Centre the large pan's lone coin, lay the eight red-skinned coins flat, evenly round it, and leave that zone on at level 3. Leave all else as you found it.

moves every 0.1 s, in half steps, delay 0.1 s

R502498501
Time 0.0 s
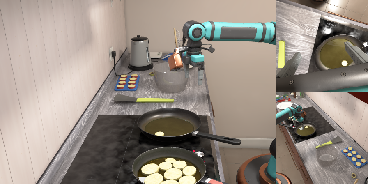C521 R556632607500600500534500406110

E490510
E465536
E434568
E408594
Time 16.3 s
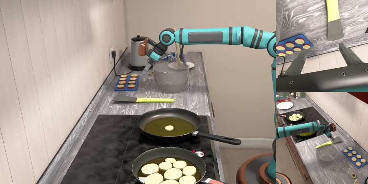C521 R501641686445582513476499403084

R474494629502522501500
R474494627502522501500
R476494627501520502500
R477494624501518502500
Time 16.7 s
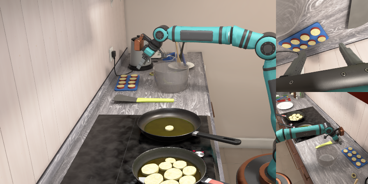C521 R495640712447582522462500408084

R478496620503516501500
R481500605503514501500
R484502583503512501500
R490502556
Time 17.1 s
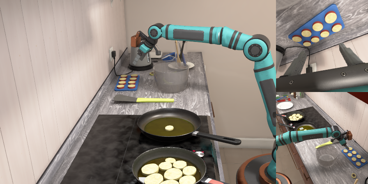C521 R491641731449582526454500411084

R495502534
R500502516
hold
hold
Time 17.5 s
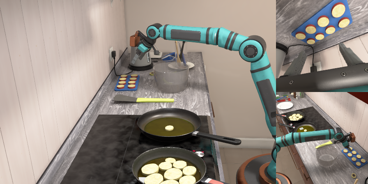C521 R490642737449581528452500412084

R502496499
hold
R501498497
R492502493
R479510486500504500497
R457522476500510500500
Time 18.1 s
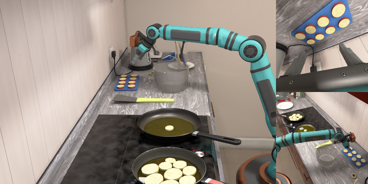C521 R489642737449581528452500412084

R439538465500516500500
R423552454500520500497
R417562452500524500500
R419572453500526500497
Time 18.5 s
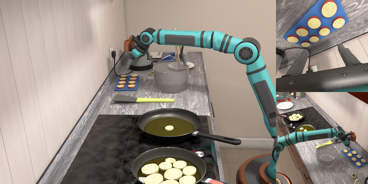C521 R479648731452581532445500417078

R428576458501524502500
R447576468500520503497
R466568479500514503500
R485550489500508500497
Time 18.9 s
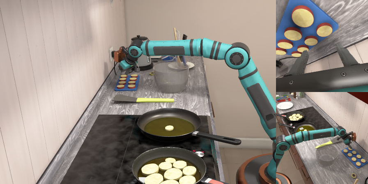C521 R465663724457581539433500426072

R494532494
R500514497500500500497
hold
R503498500500500500497
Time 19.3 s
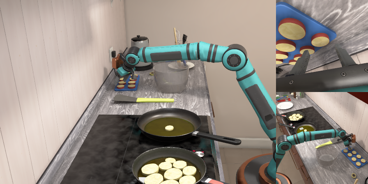C521 R463670722458581541430500428066

hold
R503496500500500500497
hold
hold
